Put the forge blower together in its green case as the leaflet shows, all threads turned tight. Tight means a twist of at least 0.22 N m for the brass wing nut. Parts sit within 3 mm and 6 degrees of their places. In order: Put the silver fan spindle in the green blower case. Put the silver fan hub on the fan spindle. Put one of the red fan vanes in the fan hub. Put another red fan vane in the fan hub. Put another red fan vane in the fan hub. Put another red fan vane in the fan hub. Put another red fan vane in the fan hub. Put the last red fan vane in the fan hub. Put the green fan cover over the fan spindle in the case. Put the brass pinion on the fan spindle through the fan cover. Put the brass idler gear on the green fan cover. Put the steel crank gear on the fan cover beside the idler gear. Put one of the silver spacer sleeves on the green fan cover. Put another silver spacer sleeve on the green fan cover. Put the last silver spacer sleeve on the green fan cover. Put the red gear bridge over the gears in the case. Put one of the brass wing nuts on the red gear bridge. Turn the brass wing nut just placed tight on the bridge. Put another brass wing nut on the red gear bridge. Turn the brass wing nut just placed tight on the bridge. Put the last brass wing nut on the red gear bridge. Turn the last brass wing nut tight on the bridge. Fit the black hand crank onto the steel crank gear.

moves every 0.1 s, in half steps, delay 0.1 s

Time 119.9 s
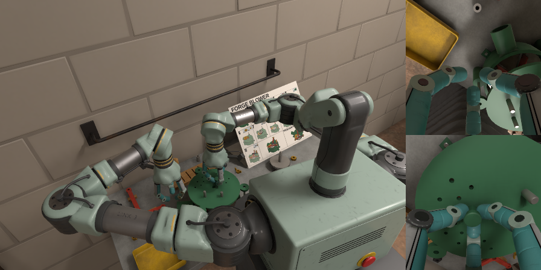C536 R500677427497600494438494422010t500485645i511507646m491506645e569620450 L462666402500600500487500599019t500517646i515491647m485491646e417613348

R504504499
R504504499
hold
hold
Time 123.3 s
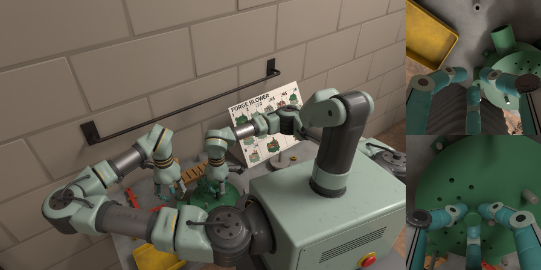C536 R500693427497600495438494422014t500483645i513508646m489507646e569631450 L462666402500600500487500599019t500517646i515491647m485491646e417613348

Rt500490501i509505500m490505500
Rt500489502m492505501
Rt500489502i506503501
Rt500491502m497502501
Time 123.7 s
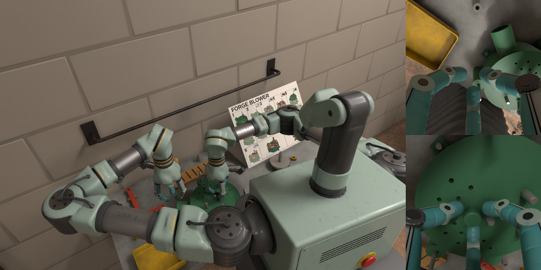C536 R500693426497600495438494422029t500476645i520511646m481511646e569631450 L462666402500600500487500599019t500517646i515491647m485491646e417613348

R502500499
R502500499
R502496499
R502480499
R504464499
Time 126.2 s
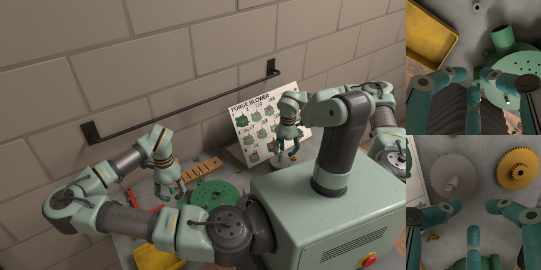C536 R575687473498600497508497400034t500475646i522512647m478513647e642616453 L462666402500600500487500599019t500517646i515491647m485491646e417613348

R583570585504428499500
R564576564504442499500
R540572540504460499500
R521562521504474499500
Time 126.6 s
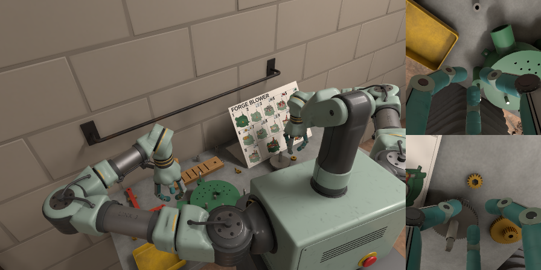C536 R588697488499600498547499412034t500475646i522512647m478513647e646620452 L462666402500600500487500599019t500517646i515491647m485491646e417613348

R509540508
hold
R501506497
hold
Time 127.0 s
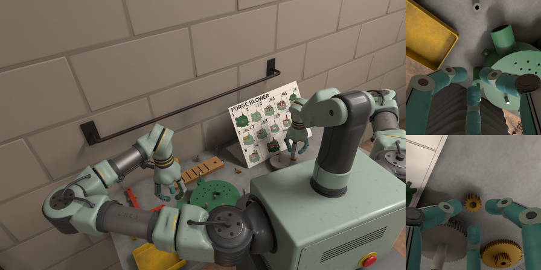C536 R591705490500600499557499418034t500475646i522512647m478513647e646624452 L462666402500600500487500599019t500517646i515491647m485491646e417613348

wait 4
R499498498
R497498499
hold
hold
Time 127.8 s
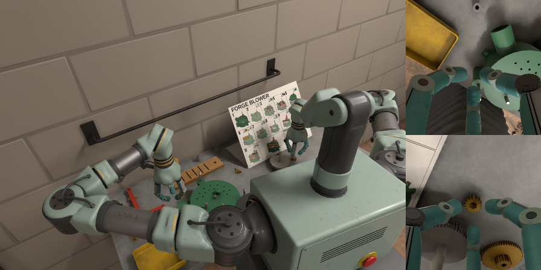C536 R591705490500600500557500418034t500475646i522512647m478513647e646624452 L462666402500600500487500599019t500517646i515491647m485491646e417613348

hold
hold
R501492497499484503500
R501488497499466503500
R502488499499450504500
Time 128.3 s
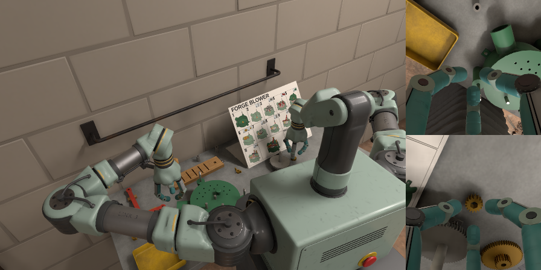C536 R590705490500600499560500420034t500475646i522512647m478513647e646624452 L462666402500600500487500599019t500517646i515491647m485491646e417613348

R504492499499440504500
R504502499500428506500
R504510499500420506500
R504514499500418506500
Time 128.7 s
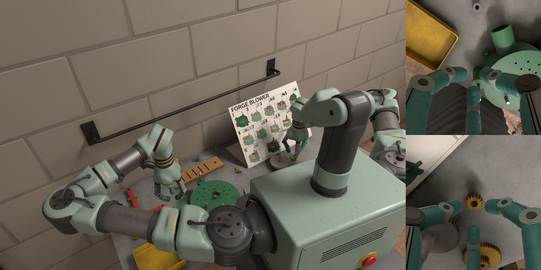C536 R591705490497600498583501444034t500475646i522512647m478513647e646623452 L462666402500600500487500599019t500517646i515491647m485491646e417613348

R502516499500420508500
R501516497500430506500
R501516497502442506500
R501522497501460504500
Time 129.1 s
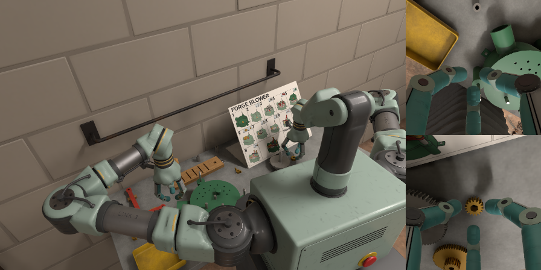C536 R591707490495600497598505482034t500475646i522512647m478513647e647624452 L462666402500600500487500599019t500517646i515491647m485491646e417613348

R501528497
R501524497
hold
hold
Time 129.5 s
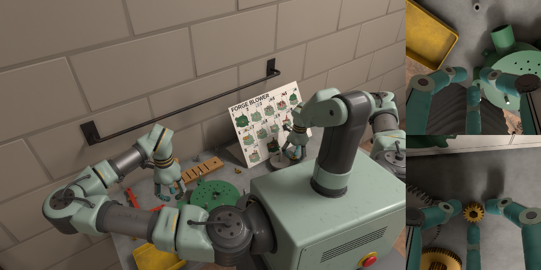C536 R591712490494600496600506496034t500475646i522512647m478513647e646626452 L462666402500600500487500599019t500517646i515491647m485491646e417613348

hold
hold
Rt500505500i496498500m504497500
hold
Rt500505500i495498500m505497500
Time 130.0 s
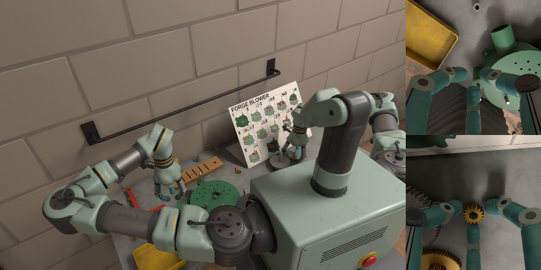C536 R591712490494600497600506496030t500478646i520512647m480511647e646626452 L462666402500600500487500599019t500517646i515491647m485491646e417613348

Rt500505500i495498500m505497500
Rt500505500i496497500m505498500
Rt500505500i496497500m505497500
Rt500502499i497498498m503498498
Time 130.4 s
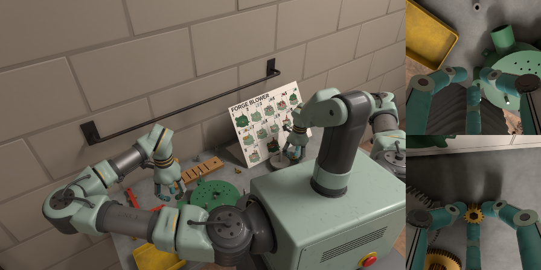C536 R591712490494600497600506496021t500482647i516510647m484509647e646626452 L462666402500600500487500599019t500517646i515491647m485491646e417613348

Rt500505497i493495496m507496496
Rt500508495i489493493m511494493
Rt500509496i489493494m511494494
R500494500
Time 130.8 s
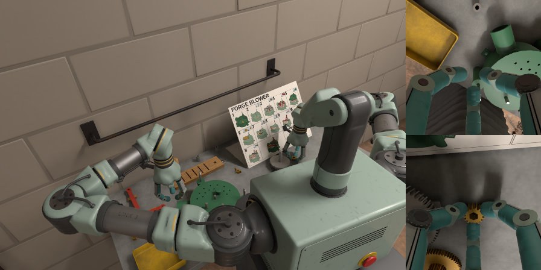C536 R591712490494600496600506496018t500483646i516509646m486508646e646626452 L462666402500600500487500599019t500517646i515491647m485491646e417613348

R500488500i489494495
R500482500
R499476498
R501474497
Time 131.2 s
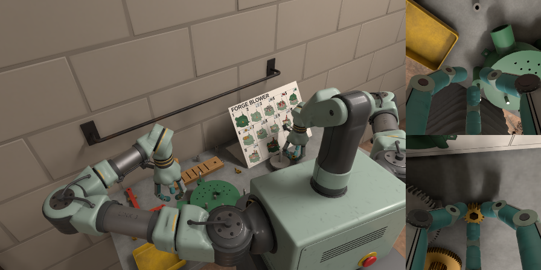C536 R591711491494600497600506496018t500483646i516509646m486508646e646626452 L462666402500600500487500599019t500517646i515491647m485491646e417613348

R501472497
R501474497
hold
hold
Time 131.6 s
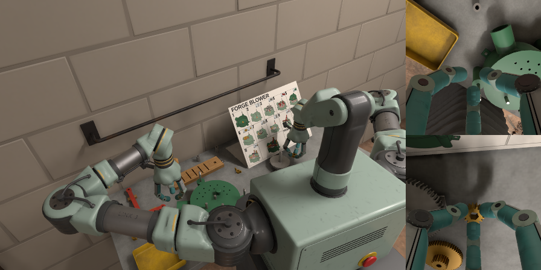C536 R591707490494600497600506496016t500484646i515509646m487508646e647624451 L462666402500600500487500599019t500517646i515491647m485491646e417613348

hold
hold
R499504498
R499510498
R501518497
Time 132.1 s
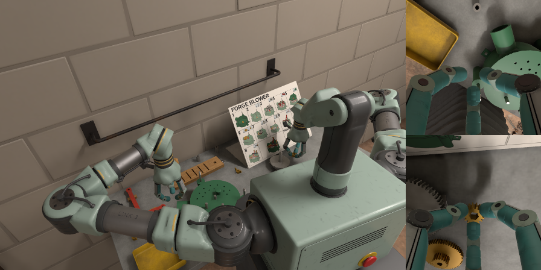C536 R591707490494600496600506496016t500484646i515509646m487508646e647623451 L462666402500600500487500599019t500517646i515491647m485491646e417613348

R501520497m508494496
R502520499
R502516499
R502512499
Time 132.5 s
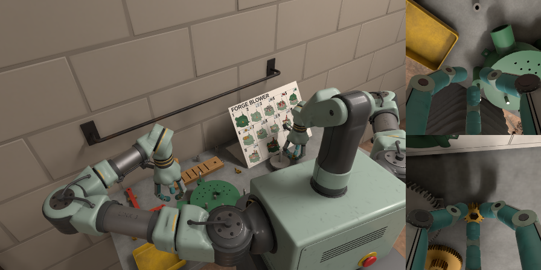C536 R591710490494600496600506496016t500484646i514508646m487507646e647625452 L462666402500600500487500599019t500517646i515491647m485491646e417613348

hold
R499502498
hold
hold
R501498497
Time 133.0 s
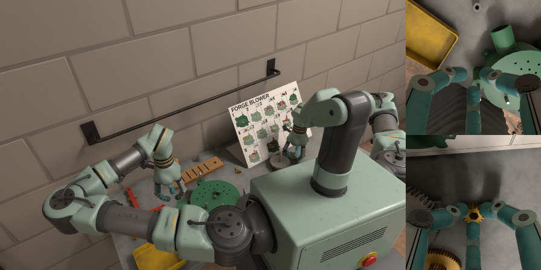C536 R591712490494600496600506496016t500484646i514508646m487507646e646626452 L462666402500600500487500599019t500517646i515491647m485491646e417613348

hold
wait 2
Rt500505497i492496496m506496497
Rt500502499i497499499m502499499
Rt500499500i501500500m499500500
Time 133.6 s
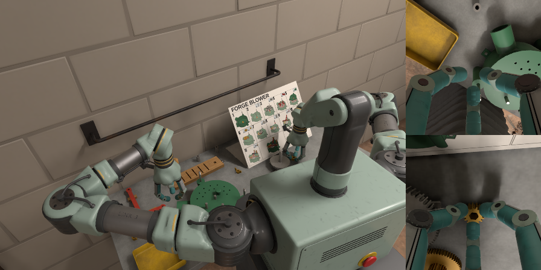C536 R591712490494600496600506496016t500484646i515509646m487507646e646626452 L462666402500600500487500599019t500517646i515491647m485491646e417613348

Rt500498500i502501500m498501500
Rt500497500i503502500m497502500
Rt500496500i504502500m496502500
Rt500494500i505503500m494504500
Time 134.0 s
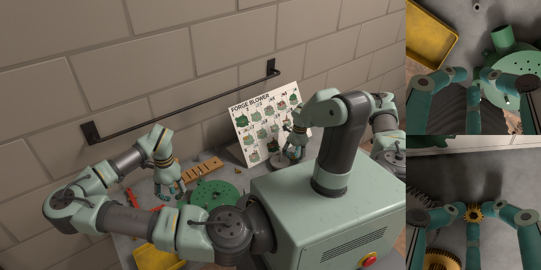C536 R591712490494600496600506496022t500481646i517510646m484509646e646626452 L462666402500600500487500599019t500517646i515491647m485491646e417613348

hold
hold
hold
R499496498
hold
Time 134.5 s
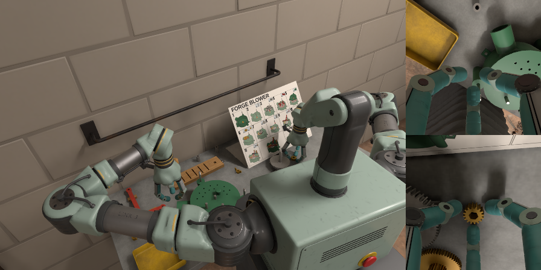C536 R591712490494600496600506496033t500475646i521512646m479512646e646626452 L462666402500600500487500599019t500517646i515491647m485491646e417613348

R499492498
R501478497
R501462497500498500500
R501458497500492500500
R501464497502482499500
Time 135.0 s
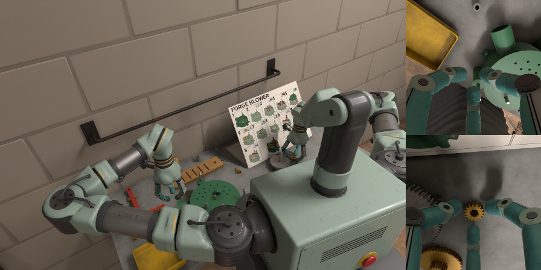C536 R591710490494600497600506496033t500475646i521512646m479512646e647625452 L462666402500600500487500599019t500517646i515491647m485491646e417613348

R499474498502466499500
R501482497504448499500e491482505
R499484498504432501500e489480506 Le501496504
R499486498506420500500
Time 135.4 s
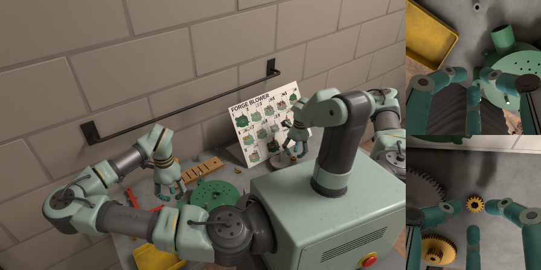C536 R591705490495600497599506511033t500475646i521512646m479512646e647622452 L462666402500600500487500599019t500517646i515491647m485491646e417613348

R501486497506412498500
R500486500506410498500
R502486499506410498500
R500488500506412498500
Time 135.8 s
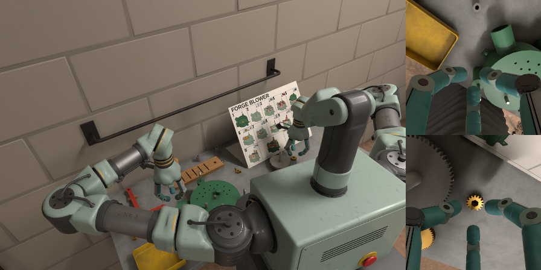C536 R591703490496600498585504553033t500475646i521512646m479512646e646619452 L462666402500600500487500599019t500517646i515491647m485491646e417613348

R501492497504416499500
R501496497503420497500
R501500497503426497500
R499504498503432497500
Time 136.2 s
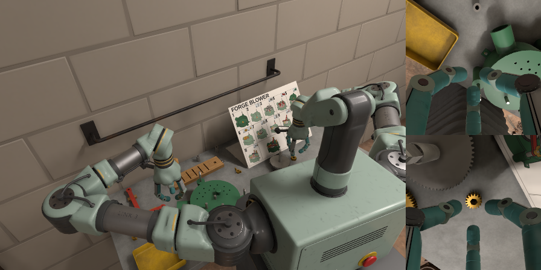C536 R591702490498600499552502586033t500475646i521512646m479512646e645617452 L462666402500600500487500599019t500517646i515491647m485491646e417613348

R499512498501448497500
R499518498501464497500
R501516497500480500500
R501508497500490500500
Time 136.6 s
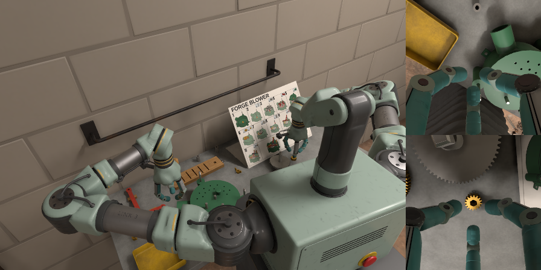C536 R591704490500600500522500597033t500475646i521512646m479512646e644616453 L462666402500600500487500599019t500517646i515491647m485491646e417613348

hold
R501498497
hold
hold
R499512498
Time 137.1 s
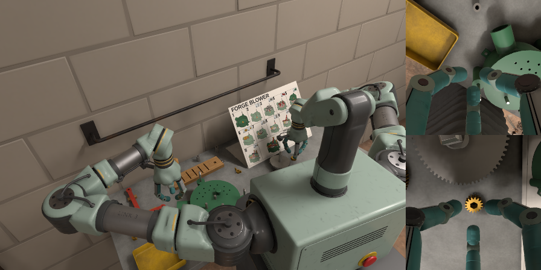C536 R591705490500600500518500598033t500475646i521512646m479512646e644617453 L462666402500600500487500599019t500517646i515491647m485491646e417613348

R499526498
R500538500
R500538500
R502528499
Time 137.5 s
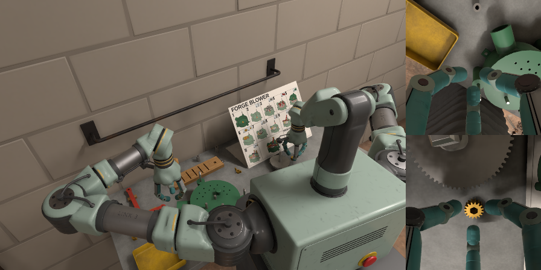C536 R591709490500600499518501598033t500475646i521512646m479512646e643619453 L462666402500600500487500599019t500517646i515491647m485491646e417613348

R501514497
hold
hold
hold
Rt500504500i497498500m503498500
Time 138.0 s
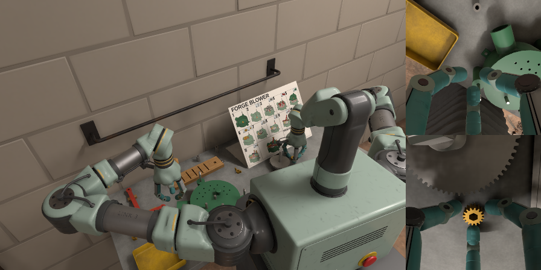C536 R591712490500600500518500598033t500475646i521512646m479512646e642621454 L462666402500600500487500599019t500517646i515491647m485491646e417613348

hold
Rt500504500i497498500m503498500
Rt500504500i496498500m503498500
Rt500504500m503498500
Rt500504500i496498500m503498500
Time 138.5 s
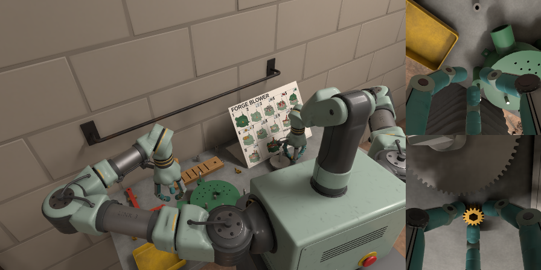C536 R591712490500600500518500598025t500480646i518510646m482510646e642621454 L462666402500600500487500599019t500517646i515491647m485491646e417613348

Rt500502500i496498500m504498500
Ri498499499m502499499
Rt500504498i494496497m506497497
Rt500508496i490494494m510495494
R499494498
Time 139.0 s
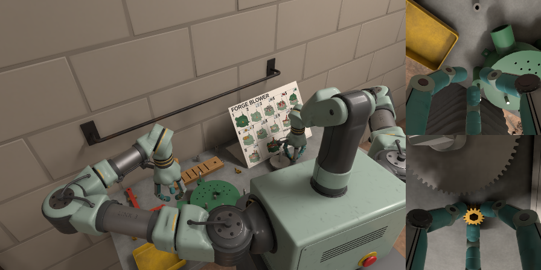C536 R591712490500600500518500598020t500483647i516509647m484509646e642621454 L462666402500600500487500599019t500517646i515491647m485491646e417613348

R499490498
R499482498i490495495m509495496
R501476497
R501472497
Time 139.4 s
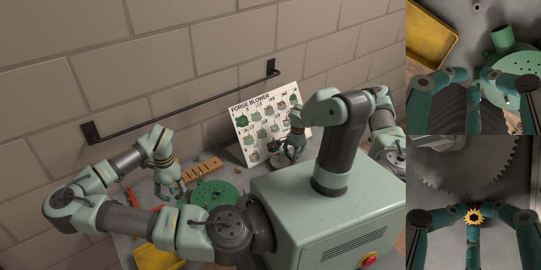C536 R591711490500600500518500598018t500484646i515509646m485509645e642621454 L462666402500600500487500599019t500517646i515491647m485491646e417613348

R501472497
R501476497
hold
hold
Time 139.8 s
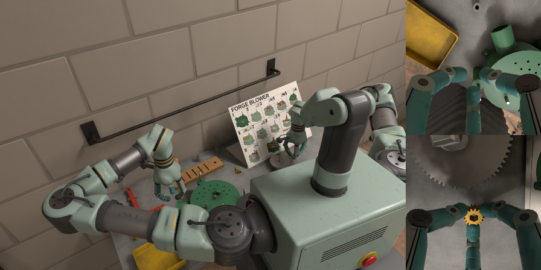C536 R591708490500600500518500598019t500484646i515509646m484509646e643619453 L462666402500600500487500599019t500517646i515491647m485491646e417613348

hold
hold
R497466497502510499500
R491436492502522499500
R475408481502536499500
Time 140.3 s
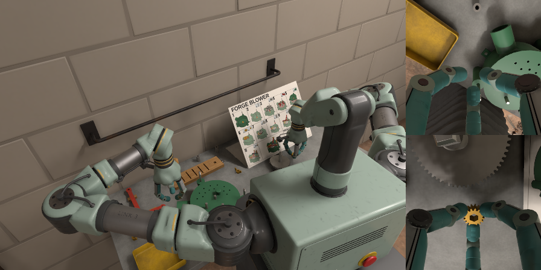C536 R591706490500600500519500598019t500484646i515509646m484509646e643618453 L462666402500600500487500599019t500517646i515491647m485491646e417613348

R458398465500548500500
R433404448500558500500
R414418433500566500500
R401438424500570500500
